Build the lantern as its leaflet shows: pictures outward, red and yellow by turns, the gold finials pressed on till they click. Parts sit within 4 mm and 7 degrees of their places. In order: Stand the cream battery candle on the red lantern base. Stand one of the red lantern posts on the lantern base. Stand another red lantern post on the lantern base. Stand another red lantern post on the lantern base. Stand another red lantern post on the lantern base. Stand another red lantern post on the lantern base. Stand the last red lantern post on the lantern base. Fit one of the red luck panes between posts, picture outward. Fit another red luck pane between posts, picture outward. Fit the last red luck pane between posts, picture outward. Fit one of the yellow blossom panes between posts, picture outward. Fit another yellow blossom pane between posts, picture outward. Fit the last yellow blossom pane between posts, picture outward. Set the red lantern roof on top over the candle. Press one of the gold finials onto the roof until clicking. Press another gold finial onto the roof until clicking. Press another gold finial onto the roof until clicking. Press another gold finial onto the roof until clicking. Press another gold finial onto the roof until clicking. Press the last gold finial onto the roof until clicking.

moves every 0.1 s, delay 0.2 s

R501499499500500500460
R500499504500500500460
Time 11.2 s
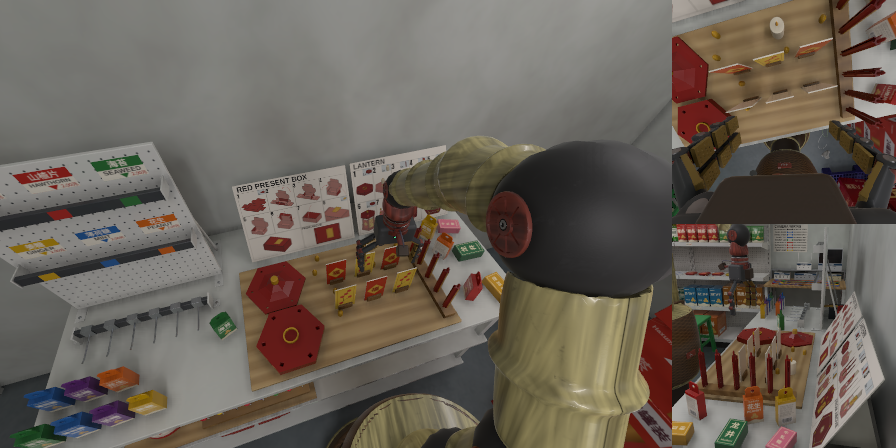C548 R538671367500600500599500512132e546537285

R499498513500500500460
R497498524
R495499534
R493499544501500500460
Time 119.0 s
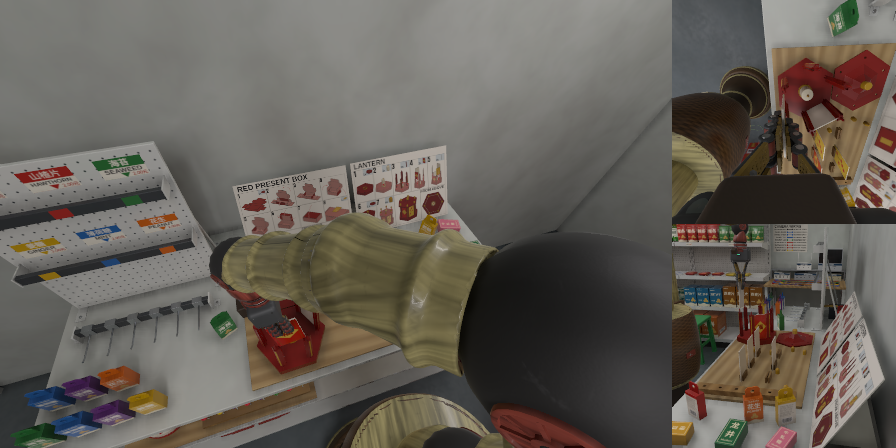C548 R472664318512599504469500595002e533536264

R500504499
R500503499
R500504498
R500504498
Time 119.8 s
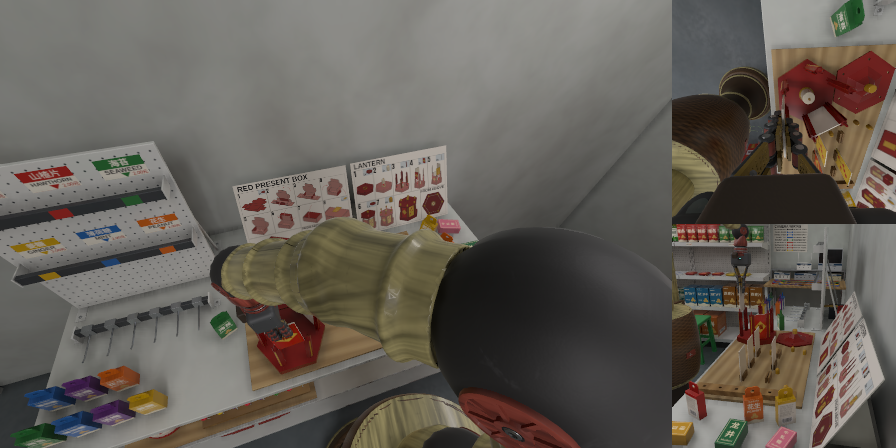C548 R471669318511599504469500595002e531537266

R506501500499500504500
R505502500499500504500
R505502500499500504500
R505502500499500504500
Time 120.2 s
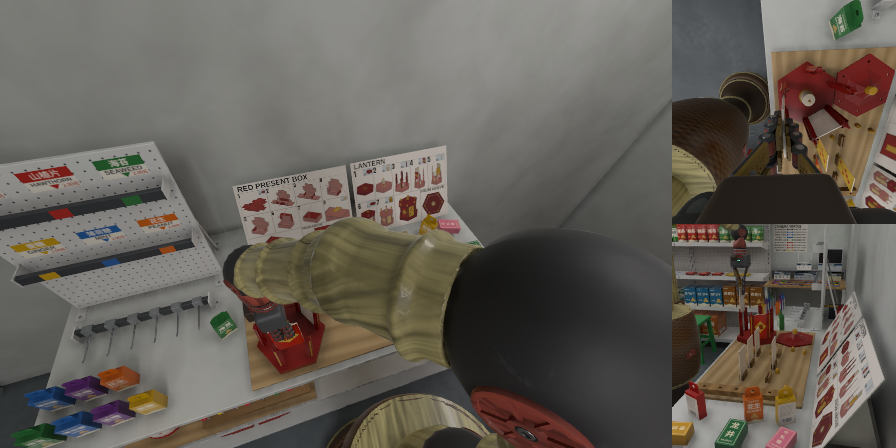C548 R473670318506600502469500595002e533536265

R506501500499500503500
R504500500499500502500
R502499500500500501500
hold
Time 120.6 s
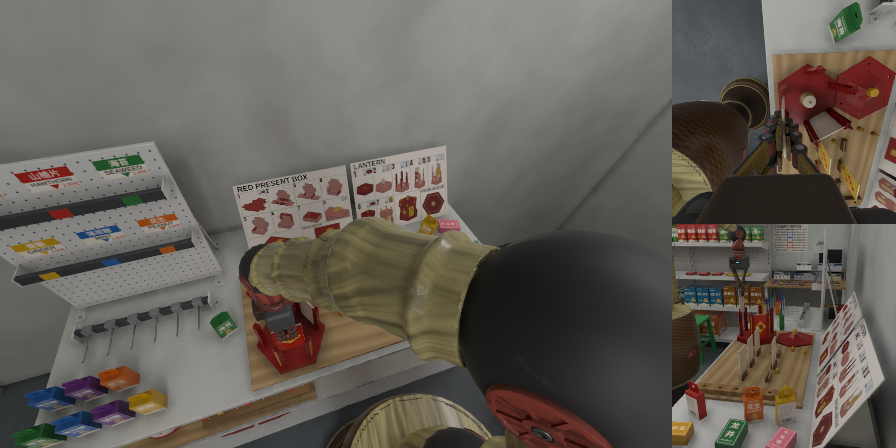C548 R474672319500600500469500595002e535536265

hold
R501506499
R502516499
R501528499
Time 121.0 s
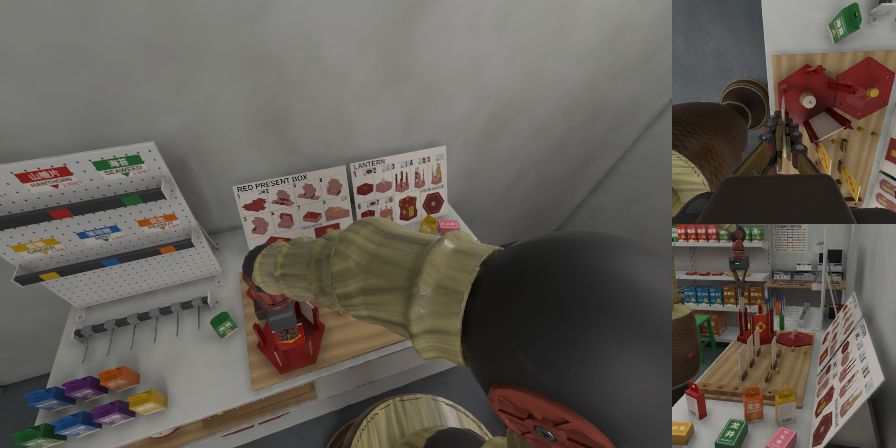C548 R474672319500600500469500595002e534537265

R501535499
R502538499
R502536498
R502529498
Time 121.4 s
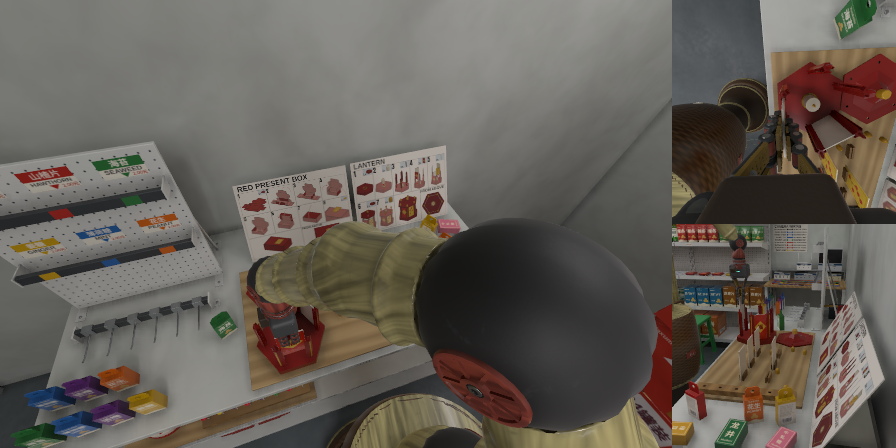C548 R474686319501600500469500595002e527541272

R502522498
R502513499
R502507499
hold
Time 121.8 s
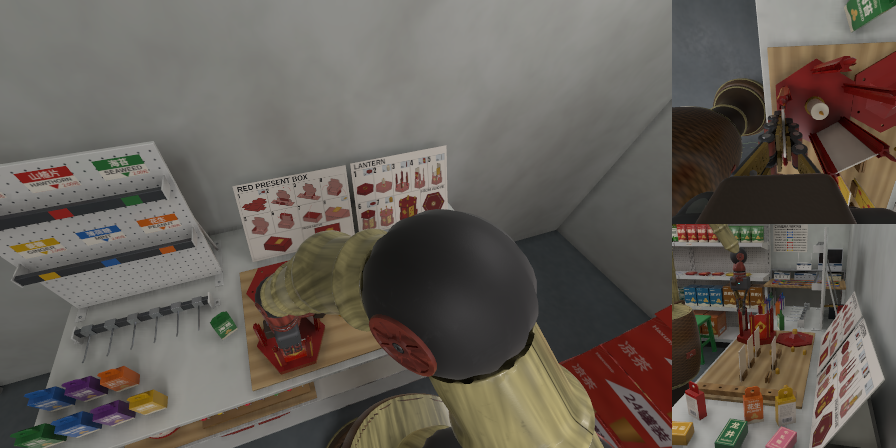C548 R475698318500600500469500595002e522545277

hold
hold
R501499499
R501499499500500500516
hold
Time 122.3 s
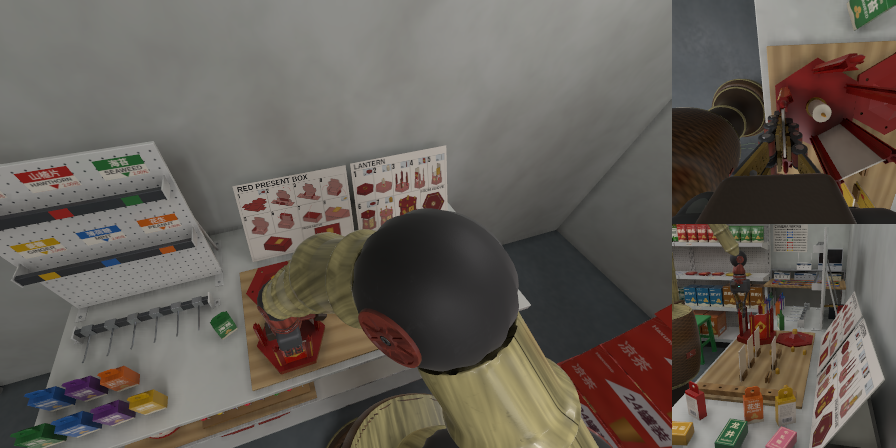C548 R475699318500600500469500595002e521545277

hold
hold
hold
R501499499
hold
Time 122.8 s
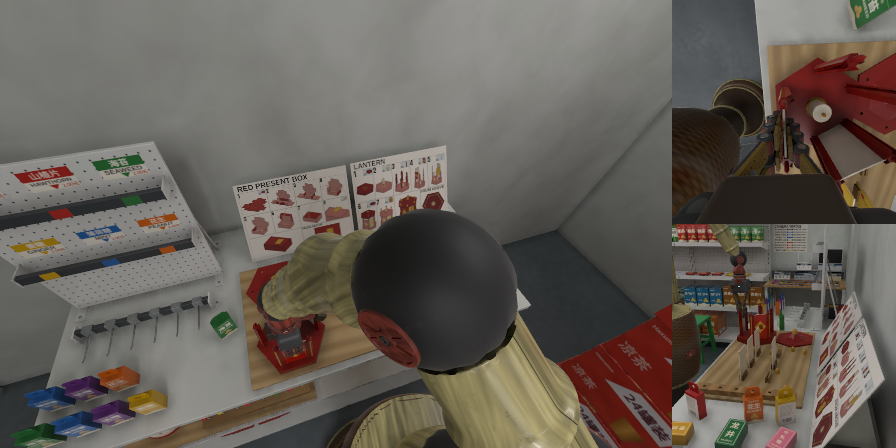C548 R475700318500600500469500595013e521546278

hold
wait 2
R501489499
R501479499
R501466499
